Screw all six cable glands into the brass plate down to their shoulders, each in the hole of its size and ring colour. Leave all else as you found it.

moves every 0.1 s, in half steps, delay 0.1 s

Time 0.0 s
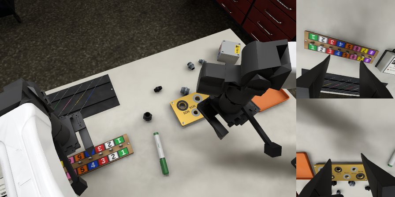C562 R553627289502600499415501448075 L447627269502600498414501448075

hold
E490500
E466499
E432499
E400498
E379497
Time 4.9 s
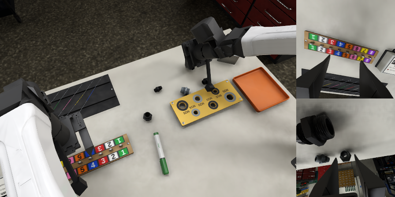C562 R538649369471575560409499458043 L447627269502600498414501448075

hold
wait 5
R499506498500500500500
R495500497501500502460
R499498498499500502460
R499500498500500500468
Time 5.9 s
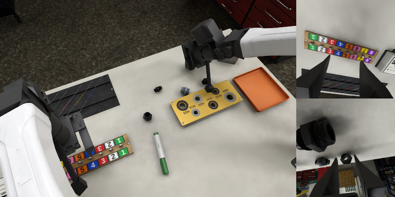C562 R538650369470574560409498458027 L447627269502600498414501448075

R499500496
R499496498
R495482495499500502500
R493464494501500504500
R493446496
R492432498
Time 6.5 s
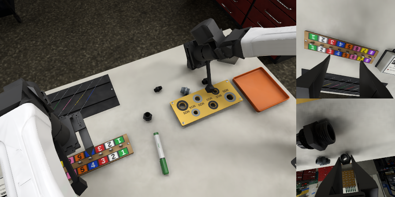C562 R538648367471575559409498458026 L447627269502600498414501448075

R491440502
R491458502
hold
hold
R496476493506490493500
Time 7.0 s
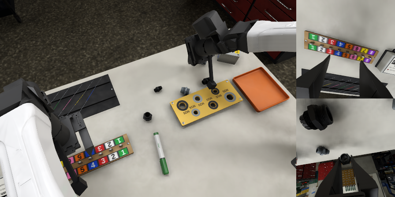C562 R537642367470575560410498457026 L447627269502600498414501448075

R500472485510476480500
R501482473512462464500
R501494467513454452500
R497494464514448448500
R497496466514444448500
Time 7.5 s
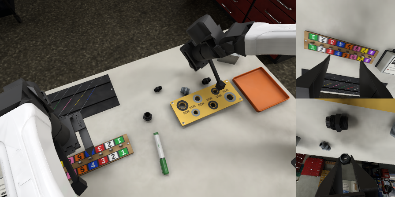C562 R538640361476578557431527433026 L447627269502600498414501448075

R505506464513444445500
R511516459511444443500
R509512459513444445500
R506504460512444447500
R508500461512444447500
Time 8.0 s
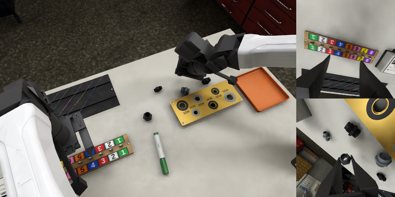C562 R538640352482581556486555417026 L447627269502600498414501448075

R506492460514444448500
R506494460513444450500
R506492462513444450500
R506490462513442450500
R505488464513444452500
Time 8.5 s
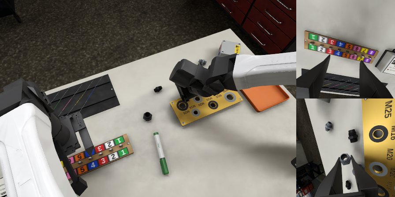C562 R539641343490581558548555431026 L447627269502600498414501448075

R505488464513444452500
R505490464513444452500
R505494464512444449500
R505496464512444449500
R501496465513444450500
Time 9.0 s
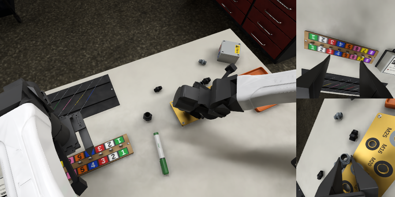C562 R539641334495579561591529470026 L447627269502600498414501448075

R499496465512446454500
R499498473512456464500
R501500482509468475500
R500498492506482487500
hold
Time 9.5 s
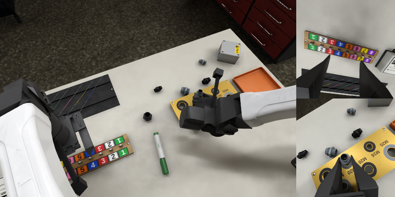C562 R540643328497576565600503501026 L447627269502600498414501448075

hold
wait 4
R499502496504500501500
R500512494504502501500
R499518496
R501520498
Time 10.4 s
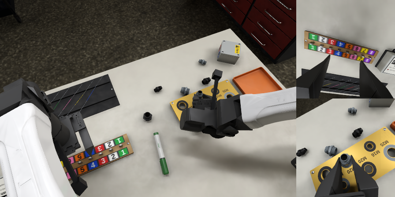C562 R539644327497575566600503502026 L447627269502600498414501448075

R504520499
R506520500
R504516499
R504516499499500498500
hold
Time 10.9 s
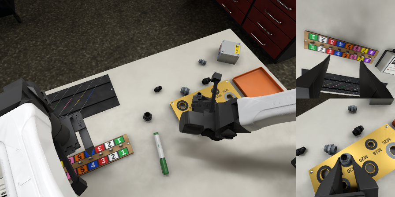C562 R539645327497575566600503502026 L447627269502600498414501448075

R503518497
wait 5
R502508501501500498517
R499502502500500500500
R499500502
R498498499498500499500
R498488501489506503500
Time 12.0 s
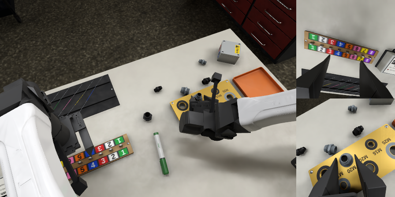C562 R539645327497575566600503502043 L447627269502600498414501448075

R496476501477512508500
R494478500462522511500
R498486499451528512500
R498492499445534512500
R501502498443536512500
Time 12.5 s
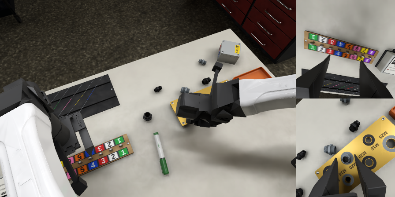C562 R539642327500592539598507482043 L447627269502600498414501448075

R501510496444536510500
R503514497446536508500
R501518498457530507500
R500518500470520504500
R500512500485512502500
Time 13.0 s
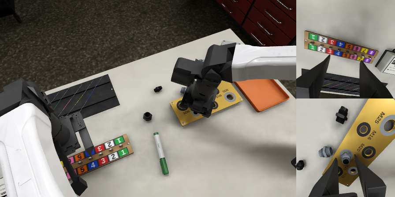C562 R539645326498600501590502457043 L447627269502600498414501448075

R500506500494506500500
R499504502
hold
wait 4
R500504500500500500460
R500504500502500501460
